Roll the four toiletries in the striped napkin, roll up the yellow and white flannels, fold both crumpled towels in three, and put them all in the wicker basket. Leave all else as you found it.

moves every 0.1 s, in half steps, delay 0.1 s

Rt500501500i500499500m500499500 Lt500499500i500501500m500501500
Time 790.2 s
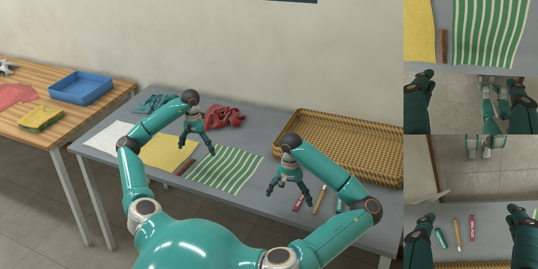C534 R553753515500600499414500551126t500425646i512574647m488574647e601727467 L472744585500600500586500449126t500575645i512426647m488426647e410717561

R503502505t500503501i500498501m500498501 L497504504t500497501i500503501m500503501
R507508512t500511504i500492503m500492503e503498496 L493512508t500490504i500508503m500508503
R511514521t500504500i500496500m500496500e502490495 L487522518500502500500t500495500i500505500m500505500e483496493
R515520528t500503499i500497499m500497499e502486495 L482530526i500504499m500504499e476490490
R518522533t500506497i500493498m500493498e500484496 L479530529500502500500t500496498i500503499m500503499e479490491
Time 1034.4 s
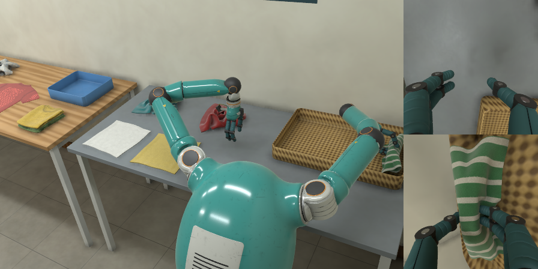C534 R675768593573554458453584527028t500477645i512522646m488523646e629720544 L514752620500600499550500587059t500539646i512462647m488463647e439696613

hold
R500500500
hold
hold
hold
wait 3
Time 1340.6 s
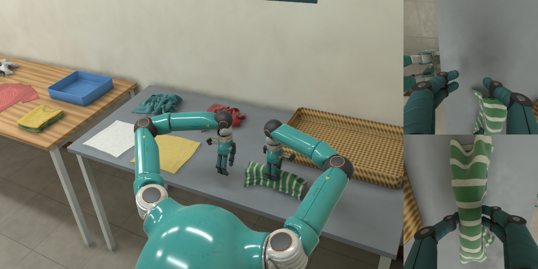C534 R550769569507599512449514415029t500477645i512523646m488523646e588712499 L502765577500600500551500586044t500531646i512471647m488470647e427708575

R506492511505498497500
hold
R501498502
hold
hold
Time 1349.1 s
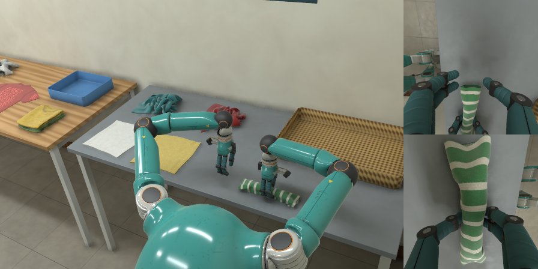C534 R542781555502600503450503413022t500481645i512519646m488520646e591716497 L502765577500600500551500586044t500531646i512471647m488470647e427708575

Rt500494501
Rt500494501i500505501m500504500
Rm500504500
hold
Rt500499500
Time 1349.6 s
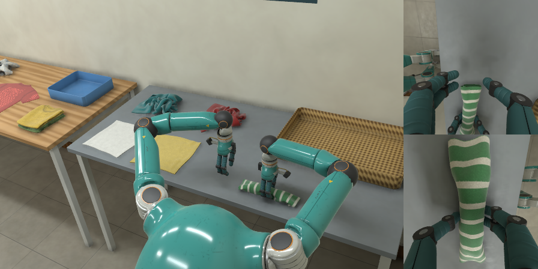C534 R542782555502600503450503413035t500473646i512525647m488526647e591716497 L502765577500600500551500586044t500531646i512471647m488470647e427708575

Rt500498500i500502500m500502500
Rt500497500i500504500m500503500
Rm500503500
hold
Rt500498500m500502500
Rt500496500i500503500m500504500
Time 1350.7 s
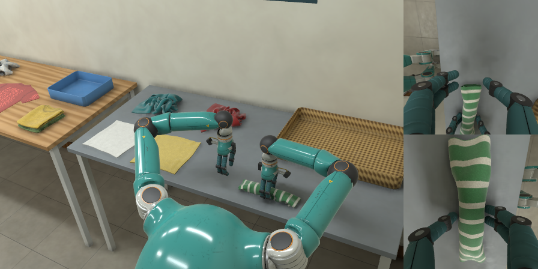C534 R542781555502600503450503413049t500466646i512532647m488533647e591716497 L502765577500600500551500586044t500531646i512471647m488470647e427708575

R500496500t500494500i500506500m500506500
R500494500t500498500i500502500m500502500
R500484500t500496500i500505500m500505500
R499472498498502501500m500503500
R498462496
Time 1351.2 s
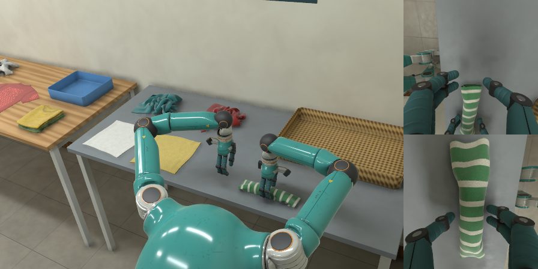C534 R542778555501600502450503414060t500461646i512538647m488538647e591715497 L502765577500600500551500586044t500531646i512471647m488470647e427708575

R498458496498500501500
R498458496
R498460496496500502500
R499466498
R499474498
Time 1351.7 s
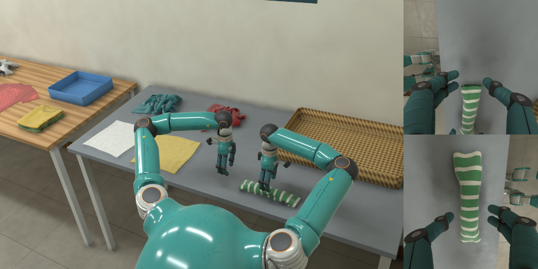C534 R541767554500600501449501414062t500460646i512539647m488539647e591710496 L502765577500600500551500586044t500531646i512471647m488470647e427708575

R499486498
hold
hold
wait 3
B500502500
B500505500
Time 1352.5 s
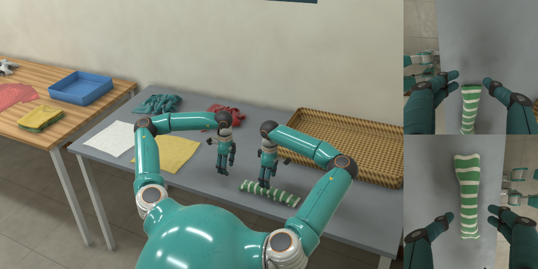C534 R541765554500600500449500414062t500460646i512539647m488539647e590710496 L502765577500600500551500586044t500531646i512471647m488470647e427708576

B500508500
B500511500
B500513500
B500516500
B500518501
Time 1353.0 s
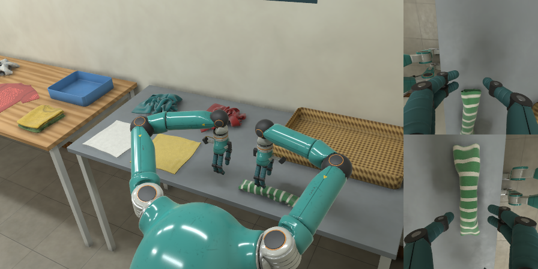C534 R536765557500600500449500414062t500460646i512539647m488539647e585710499 L497765580500600500551500586044t500531646i512471647m488470647e421708579

B500520501
B500522500
B500524500
B500526501
B500528501
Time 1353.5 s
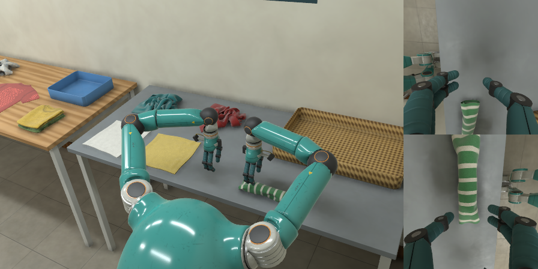C534 R525765563500600500450500414062t500460646i512539647m488539647e574710506 L486765586500600500551500586044t500531646i512471647m488470647e410708585

B500531500
B500532500
B500534501
B500535501
B500536500
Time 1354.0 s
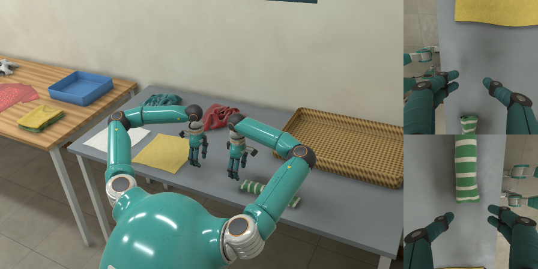C534 R510765573500600500450500414062t500460646i512539647m488539647e559710515 L470765595500600500550500586044t500531646i512471647m488470647e395708594

B500537500
B500538501
B500538501
B500539501
B500540501
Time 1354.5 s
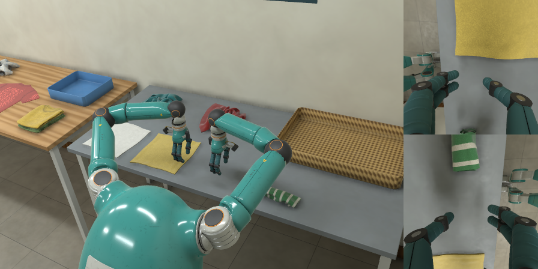C534 R492765583500600500450500413062t500460646i512539647m488539647e541710526 L452765606500600500550500587044t500531646i512471647m488470647e377708604

B500540501
B500541500
B500541500
B500540501
B500540501
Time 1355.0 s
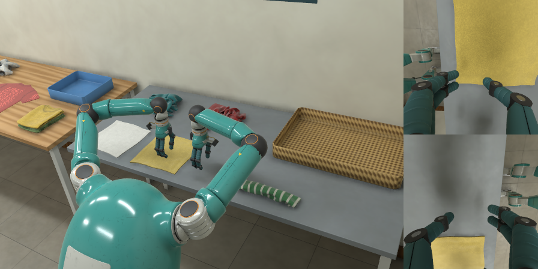C534 R472765594500600500450500413062t500460646i512539647m488539647e522710537 L433765617500600500550500587044t500531646i512471647m488470647e358708615

B500539501
B500539500
B500538500
B500537501
B500535501
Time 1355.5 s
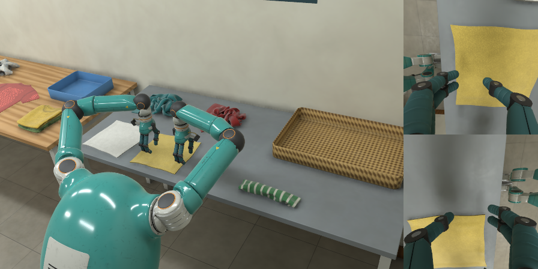C534 R454765605500600500450500413062t500460646i512539647m488539647e504710548 L414765627500600500550500587044t500531646i512471647m488470647e339708625

B500534501
B500533500
B500531500
B500529500
B500528501
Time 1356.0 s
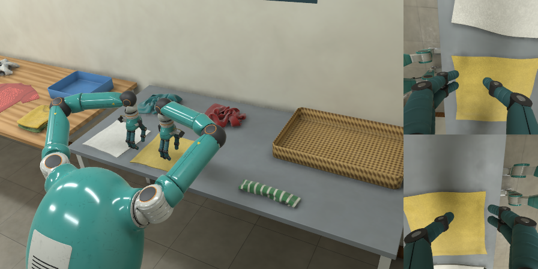C534 R439765614500600500450500413062t500460646i512539647m488539647e489710556 L399765636500600500550500587044t500531646i512471647m488470647e324708634

B500526501
B500523501
B500521500
B500519500
B500517500
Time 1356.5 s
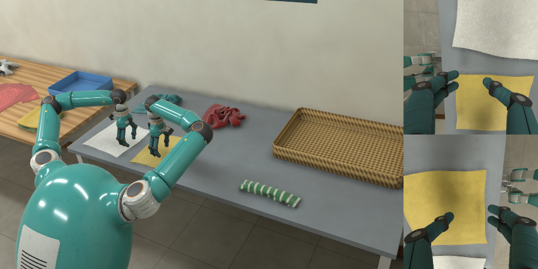C534 R428765620500600500451500413062t500460646i512539647m488539647e478710563 L388765642500600500549500587044t500531646i512471647m488470647e313708640

B500514500
B500512500
B500509500
B500507500
B500504500
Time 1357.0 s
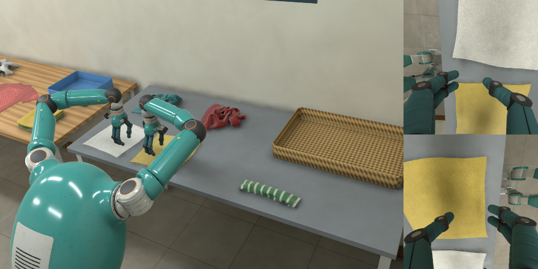C534 R423765623500600500451500413062t500460646i512539647m488539647e473710566 L383765645500600500549500587044t500531646i512471647m488470647e308708643

hold
hold
hold
hold
hold
R502504492t500501500i500499500m500499500 L508504489
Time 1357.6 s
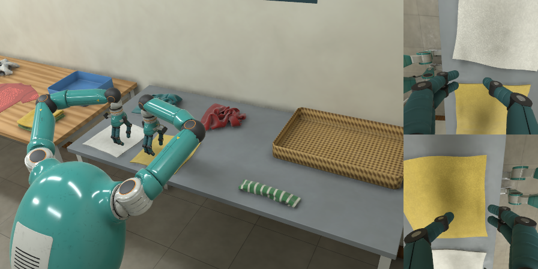C534 R422765623500600500451500413062t500460646i512539647m488539647e472710566 L383765645500600500549500587044t500531646i512471647m488470647e308708643

R508510482t500502500i500497500m500497500 L518510474t500501500i500499500
R515516474t500505499i500496499m500496499 L531514460
R517520468t500503500i500497500m500497500 L540518451
R517520464500502500500t500506499i500496499m500496499 L541520446
R518520461t500512498i500491499m500491499 L540520444500502500500i500499500m500499500
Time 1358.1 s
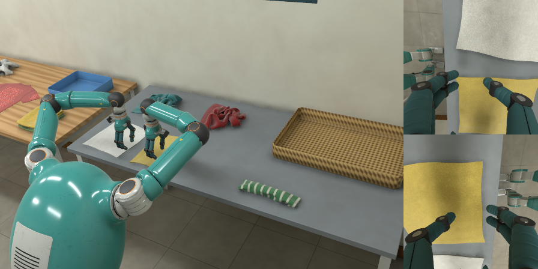C534 R425769617500600501451501413055t500464645i512536646m488536646e478711561 L390768636500600500549500587045t500532646i512470647m488470647e316709644

R517522464t500502500i500498500m500499500 L540520444
R516522466498500501500t500508499i500493500m500494500 L541522446
R514522472t500497501i500500501m500500501 L533524457e544500497
R512524475 L525524466
R507524483e509502488 L515522478
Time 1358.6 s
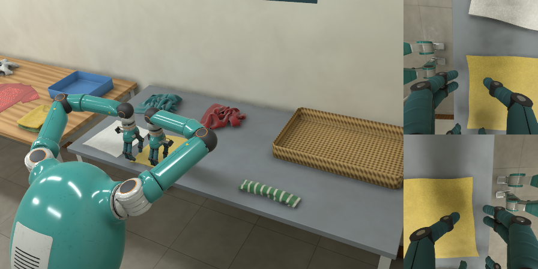C534 R430775608500600500450500413041t500471645i512529646m488530646e484714554 L399774623500600501550499587045t500532646i512469647m488469647e329710643

R503522489 L507522487
R502522495i500501500 L502524495
R501524497 L499524498
R500520500500502500500 L500518500
R498514501 L500514500
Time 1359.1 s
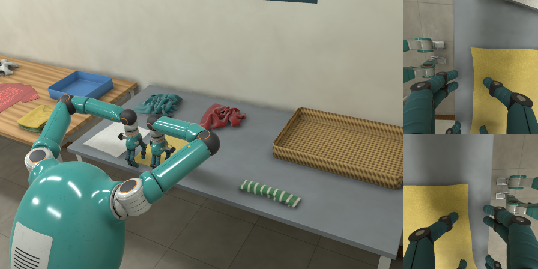C534 R430781606500600500450500413045t500469645i512531647m488531647e485716554 L401780620500600500550500587045t500532646i512469647m488469647e330712644

hold
R500502500
hold
L500500500
hold
R500502500 L500502500
R500504500 L500504500
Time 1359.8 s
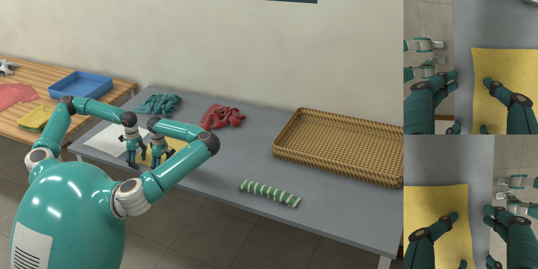C534 R430783606500600500449500414045t500469645i512531647m488531647e485717554 L401782620500600500550500587045t500532646i512469647m488469647e331713644

R500506500 L500506500
R500506500 L500506500
R500506500 L500506500
R500508500t500499500 L500506500
hold
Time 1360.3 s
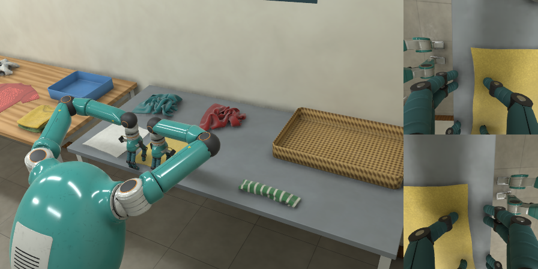C534 R430784606500600501449501414045t500469645i512531647m488531647e485717554 L401783620500600501550499587045t500532645i512469647m488469647e331713644

L500504500498500501500
Rt500499501
Lt500501500
Lt500501500i500501500
R501506502t500503500i500496500m500497500 L500506500t500496499i500504499m500504499
R502506504t500509498i500492498m500493498 L502506504t500497500i500504500m500503500
R502506504t500517496i500486497m500486497 Lt500496499i500504499m500503499
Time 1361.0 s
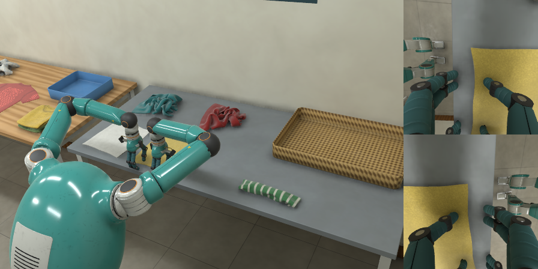C534 R430784606500600501449501414042t500470645i512529647m488529646e485717554 L401783620500600501550499587043t500531645i512471646m488471646e331714644

R502504504t500518494i500486496m500485496 L502504504t500489497i500509498m500508498
R502504504t500517495i500486497m500486497 L502504504t500481494i500515496m500514496
R502504504t500493504i500504503m500504503 L502504504t500480494i500515496m500515496
R502502504 L502502504t500483495i500514497m500514497
R502502504i500507503m500507503 L502502504t500510505i500494503m500494503
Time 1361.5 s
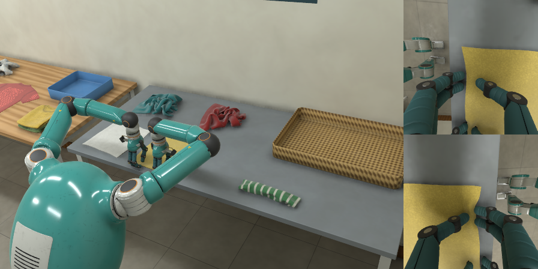C534 R431784607500600500449500414013t500486642i512516644m488516645e485718555 L402784621500600500550500586009t500511639i512486643m488485643e331714644

R503508505t500491503i500504501m500503501 L502502504t500504504i500499502m500499502
R505508504t500495502i500501501 L503504505t500497501i500505500m500504500
R505506504t500501500i500497499m500497499 L504506507t500491498i500509498m500509498
R506506506t500508498i500492498m500492498 L503508505t500495499i500506499m500506499
Rt500515495i500486496m500486496 L502506504t500510505i500493503m500495503
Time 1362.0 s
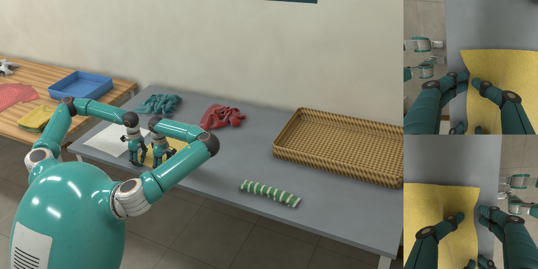C534 R431784608500600500449500414022t500482644i512520646m488520646e485718555 L402784622500600500550500587000t500507641i512491644m488490643e331715644

R502504504t500516494i500486496m500486496 L502504504t500511505i500494503
R502504504t500518491i500484494m500484494 Lt500505504i500498502m500498502
R503504505t500514494i500487495m500487495 L501508506t500497500i500504499m500504499
R503504505 L501508506t500489496i500511496m500511496
R503504505 L501506506t500487494i500513495m500513495
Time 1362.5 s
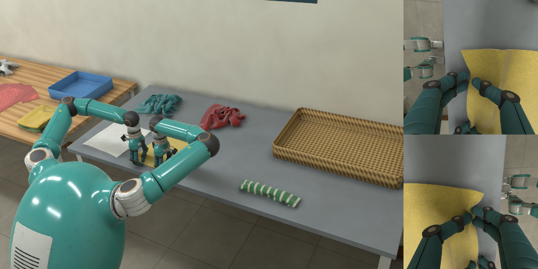C534 R432784609500600500449500414000t500494640i512509643m488509643e485718555 L403783623501600500550500586002t500508642i512489645m488489645e332715644

R503506505t500513494i500487495m500487495 L500504504t500484492i500515494m500515494
R504506507i500486495 L502504504
R506504506 L503504505t500489494i500510496m500511495
R505506504t500513493m500486494 L503504505t500490495i500511495m500509496
R505506504t500514493i500485494 L502504504
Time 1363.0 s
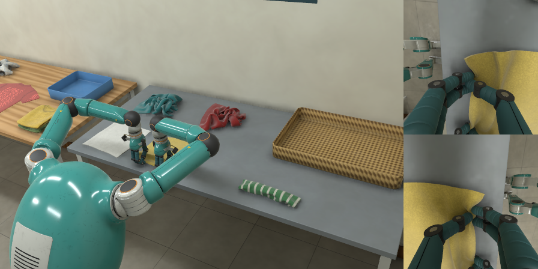C534 R432784610500600500449500414000t500495641i512509644m488509644e485718555 L403784624500600500550500587000t500499639i512498643m488498642e332715644

Rm500486494 L502504504
Lt500490494m500509496
Rm500485494 L501506502i500511495
Rt500515492
R504504503i500484493
Rm500485493
R503506501
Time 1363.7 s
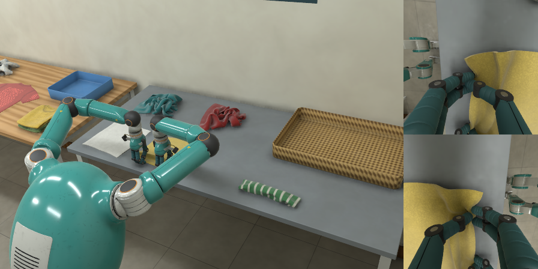C534 R433784610500600500449500414000t500495641i512509645m488509645e485718556 L404784624500600500550500587000t500498639i512498642m488499642e332715644

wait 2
R503502501m500485493 L501502502
R503496501 L501496502t500495498i500506498m500505498
R501490502 L499490498t500506504i500497502m500496502
R501482502t500516491m500485493 L497486495t500515506i500490503m500488504
R500480500 L496486493504500498500t500517506i500488503m500487504
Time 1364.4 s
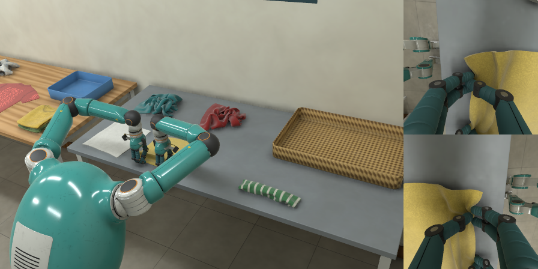C534 R433782611500600500449500414000t500495642i512508645m488508645e484718555 L404783624500600500550500587000t500500640i512496644m488497644e332714644

R500484500 L497490490507500496500t500513505i500492502m500490503
R500486500 L497492490509500495500t500511502i500491501m500490501
R500486500 L497492490509502495500t500505500i500496500m500496500
R501486502 L496492488508500493500t500509500i500491500m500491500
R501486502 L496492488508500493500t500503500i500496500m500497500
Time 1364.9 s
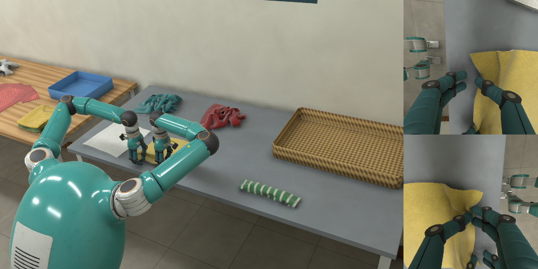C534 R433778611500600500449500414000t500495642i512508645m488508645e484716555 L403780622504600507551492586017t500518645i512484646m488483647e330712644

R501486502 L496494488509500495500t500509500i500491500m500491500
R500486500m500485493 L496494488509500495500t500504500i500496500m500496500
R500488500 L497494490507500496500t500507500i500493500m500493500
R500492500i500484493 L496494493505500497500
R500496500 L498498496
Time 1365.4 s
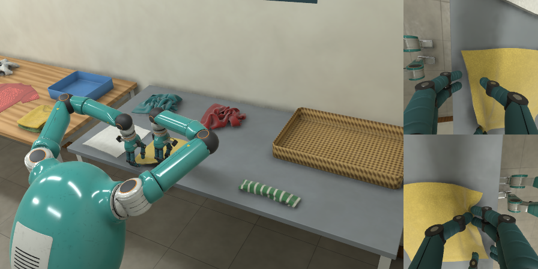C534 R433774611500600500449500414000t500495642i512508645m488507645e484714555 L402778619509599514550483585036t500527646i512474646m488474647e330710643

Li500498500m500498500
L500502500500500500500
hold
Rt500517491m500485493 L500500500
hold
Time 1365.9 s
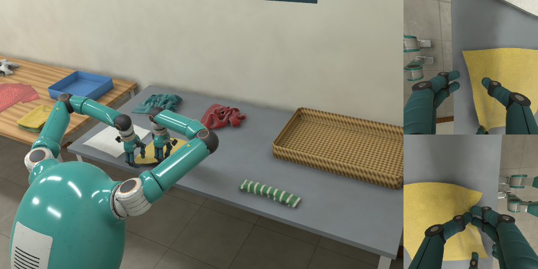C534 R433774611500600500449500414000t500495642i512508645m488507645e484714555 L401778619509599515550483585040t500529646i512472646m488472647e330710643

hold
Ri500483492 L501502502496496502500
Rt500517490m500484492 L502504504491492505500t500501500i500499500m500499500
L505506504484490509500
L506506506479486511500
L504508507478486510500t500501500
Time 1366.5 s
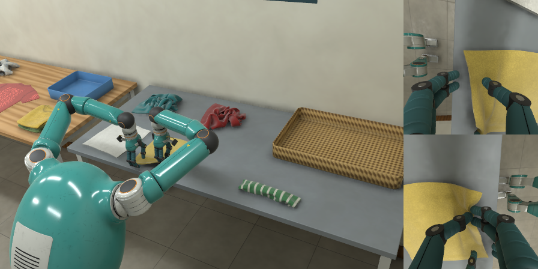C534 R433774611500600500449500414000t500496642i512508646m488500642e484714555 L402779620502600505544495590041t500529646i512472646m488471647e331712644

Rt500517490 L503510505480488509500
Rm500492496 L502510504489492506500
L501510502
Ri500482491 L500510500
Rm500491495 L500508500
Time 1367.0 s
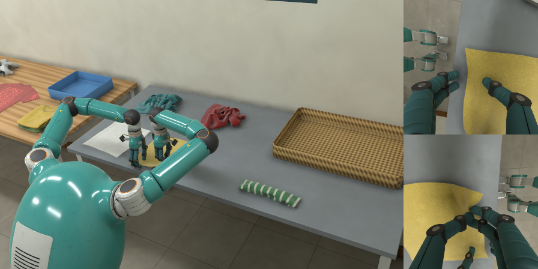C534 R433774611500600500449500414000t500497642i512508646m488500643e484714555 L403782620498600496538505592042t500530646i512471646m488471647e332715644

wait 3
L500502500
L500504500
hold
L500506500
L500506500498500501500
hold
hold
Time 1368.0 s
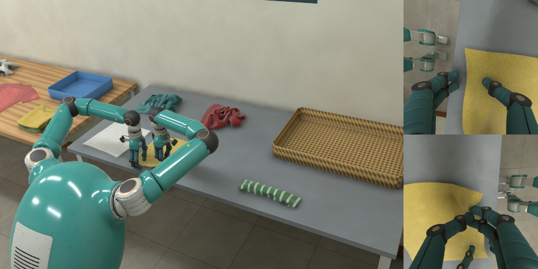C534 R433774611500600500449500414000t500497642i512508646m488500643e484714555 L403782620498600496538504593041t500530645i512471646m488471647e332715644

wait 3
Lt500498500i500501500m500502500
Lt500493499i500505499m500506499
Lt500499500i500501500m500502500
Lt500491498i500507499m500507498
L499506498t500499501i500501501m500501500
Lt500494499i500505499m500505499
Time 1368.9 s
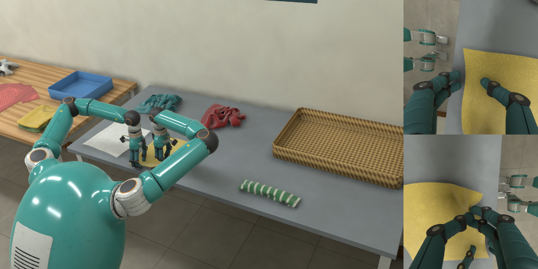C534 R433774611500600500449500414000t500497642i512508646m488500643e484714555 L403783620498600496538504592030t500524644i512476646m488477646e333715644

Lt500500502i500501501m500500501
Lt500496499i500504499m500504499
Lt500489497i500509498m500508498
Lt500487496i500511497m500510497
L500506500t500486495i500511497m500511497
L500504500t500492498
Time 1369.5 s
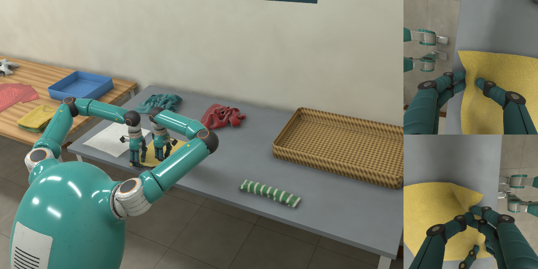C534 R433774611500600500449500414000t500497642i512508646m488500643e484714555 L403783620498600496538505592011t500513642i512485644m488485644e333715644

Lt500499501i500502500m500503500
L500504500t500502502i500500501m500500501
Lt500504503i500498502m500498502
Lt500505503m500498502
L500506500i500499501
Lt500505503m500499501
Li500499501
L500506500t500507503i500498501m500498501
Lt500509503i500496500m500496500
